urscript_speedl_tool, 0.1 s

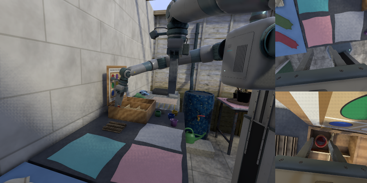R -140 314 1032, -20 98 6, 30 1 95, 59. L 131 81 501, 1 100 0, 30 0 95, 59. Base. Camera 409, 1 19 98, 100 -4 0

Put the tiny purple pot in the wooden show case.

speedl(in_tool([-0.095, -0.006, -0.122, 0.00, 0.00, 0.00]), a=5) # right
rq_move(137) # right
speedl(in_tool([0.000, 0.000, 0.000, 0.00, 0.00, 0.00]), a=5) # left
rq_move(137) # left
set_base([0.000, 0.000, 0.00])
